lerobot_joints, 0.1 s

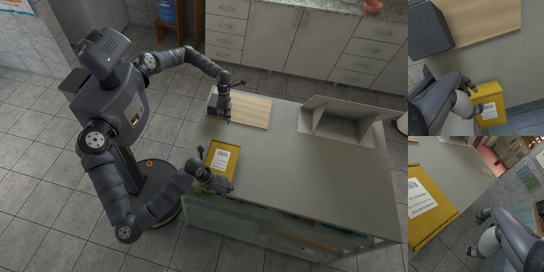R joints 57 44 -55 114 47 -87 41, 538 -171 1026, -5 -8 -100, 97 24 -7, 60, tips 15 9 124, 24 84 125, 7 84 125, -10 40 67, -22 39 60. L joints 39 63 -40 113 86 -72 150, 504 208 1021, 36 -86 -37, 13 -35 93, 17, tips 15 -25 124, 15 -69 125, 7 -44 74, -10 -40 66, -22 -39 59. Torso joints 759. Base. Camera 586 -565 2002, -15 54 -83, 96 28 1
{"right_j1.pos": 57.2, "right_j2.pos": 43.7, "right_j3.pos": -54.7, "right_j4.pos": 114.0, "right_j5.pos": 46.7, "right_j6.pos": -87.1, "right_j7.pos": 41.3, "right_grip.pos": 63, "right_thumb_x.pos": 14.8, "right_thumb_y.pos": 9.1, "right_thumb_z.pos": 124.2, "right_index_x.pos": 23.5, "right_index_y.pos": 84.4, "right_index_z.pos": 125.2, "right_middle_x.pos": 6.5, "right_middle_y.pos": 84.4, "right_middle_z.pos": 125.0, "right_ring_x.pos": -9.8, "right_ring_y.pos": 40.3, "right_ring_z.pos": 66.5, "right_little_x.pos": -21.7, "right_little_y.pos": 39.0, "right_little_z.pos": 60.0, "left_j1.pos": 39.1, "left_j2.pos": 62.8, "left_j3.pos": -40.3, "left_j4.pos": 113.2, "left_j5.pos": 86.0, "left_j6.pos": -72.0, "left_j7.pos": 150.1, "left_grip.pos": 17, "left_thumb_x.pos": 14.7, "left_thumb_y.pos": -24.5, "left_thumb_z.pos": 124.2, "left_index_x.pos": 14.7, "left_index_y.pos": -68.7, "left_index_z.pos": 124.9, "left_middle_x.pos": 6.6, "left_middle_y.pos": -43.6, "left_middle_z.pos": 74.3, "left_ring_x.pos": -9.6, "left_ring_y.pos": -40.5, "left_ring_z.pos": 65.8, "left_little_x.pos": -21.6, "left_little_y.pos": -39.3, "left_little_z.pos": 59.2, "t1.pos": 758.6, "forward.pos": 0.0, "left.pos": 0.0, "turn_left.pos": 0.0}

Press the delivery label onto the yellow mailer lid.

{"right_j1.pos": 57.1, "right_j2.pos": 44.4, "right_j3.pos": -54.3, "right_j4.pos": 113.9, "right_j5.pos": 47.1, "right_j6.pos": -86.7, "right_j7.pos": 40.6, "right_grip.pos": 63, "right_thumb_x.pos": 14.9, "right_thumb_y.pos": 9.2, "right_thumb_z.pos": 124.2, "right_index_x.pos": 23.6, "right_index_y.pos": 84.0, "right_index_z.pos": 125.0, "right_middle_x.pos": 6.5, "right_middle_y.pos": 84.4, "right_middle_z.pos": 125.0, "right_ring_x.pos": -9.9, "right_ring_y.pos": 40.3, "right_ring_z.pos": 66.8, "right_little_x.pos": -21.3, "right_little_y.pos": 38.3, "right_little_z.pos": 59.4, "left_j1.pos": 39.1, "left_j2.pos": 62.8, "left_j3.pos": -40.3, "left_j4.pos": 113.1, "left_j5.pos": 86.0, "left_j6.pos": -71.9, "left_j7.pos": 150.1, "left_grip.pos": 18, "left_thumb_x.pos": 14.8, "left_thumb_y.pos": -24.8, "left_thumb_z.pos": 124.3, "left_index_x.pos": 14.4, "left_index_y.pos": -68.9, "left_index_z.pos": 124.9, "left_middle_x.pos": 6.6, "left_middle_y.pos": -43.6, "left_middle_z.pos": 74.2, "left_ring_x.pos": -9.7, "left_ring_y.pos": -40.6, "left_ring_z.pos": 65.9, "left_little_x.pos": -21.5, "left_little_y.pos": -39.2, "left_little_z.pos": 59.3, "t1.pos": 758.6, "forward.pos": 0.0, "left.pos": 0.0, "turn_left.pos": 0.0}
